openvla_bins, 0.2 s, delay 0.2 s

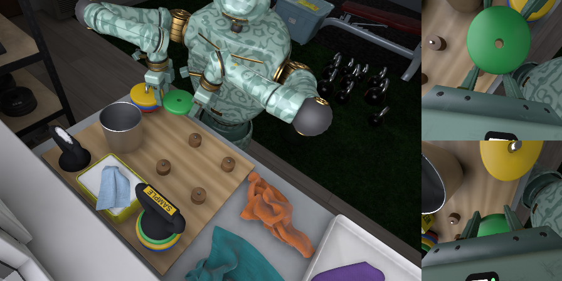R -165 -152 894, -2 65 76, 30 -72 63, 52. L -54 -112 890, -40 51 76, 28 -72 63, 51. Base. Camera 782, 15 -62 -77

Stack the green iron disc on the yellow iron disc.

100 109 137 130 122 121 116 101 106 140 129 123 123 116 128 128 128
